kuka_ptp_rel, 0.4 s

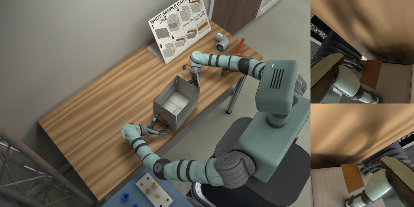R joints 52 33 -45 48 164 -121 172, 483 -115 75, -2 100 -1, -81 -2 -59, 66, tips 12 0 104, 17 78 106, 4 79 106. L joints 52 34 -45 49 164 -120 171, 484 116 76, 0 -100 -1, 81 -1 59, 66, tips 13 0 105, 18 -79 105, 4 -79 105. Torso joints 261. Base. Camera 66 614 1419, 34 -36 -87, -77 -63 -4

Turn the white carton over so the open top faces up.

R: PTP_REL {A1 0.06, A2 -0.07, A3 -0.02, A4 -0.21, A5 0.06, A6 -0.11, A7 -0.02}
R: GRIP(63.9)
R: SET_thumb({thumb_x 1.2, thumb_y -0.3, thumb_z 0.0})
R: SET_middle({middle_x -0.3, middle_y 0.0, middle_z -1.4})
L: PTP_REL {A1 0.07, A2 -0.08, A3 -0.02, A4 -0.17, A5 0.03, A6 -0.07, A7 -0.01}
L: GRIP(66.1)
L: SET_thumb({thumb_x -0.9, thumb_y -0.1, thumb_z -1.2})
SET_base({forward 1.6, left -6.0, turn_left 0.18})
